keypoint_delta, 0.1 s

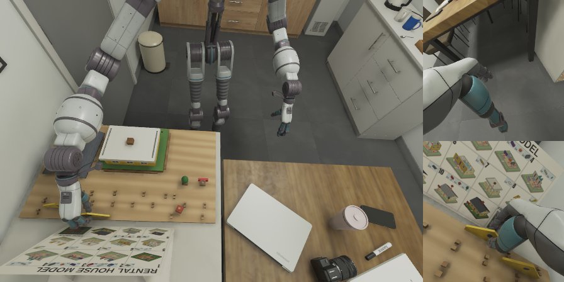R -415 859 164, 0 100 -8, -1 -8 -100, 12, tips 22 42 153, 34 74 155, 9 73 154. L 512 1040 778, -12 99 12, -23 -15 96, 119, tips 22 14 152, 30 -130 154, 6 -130 154. Base. Camera 1661, 7 85 52, 100 -8 0

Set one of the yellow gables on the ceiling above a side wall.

R501502500500499493500500508t500504500i500495500m500495500 L500500500 B500500500
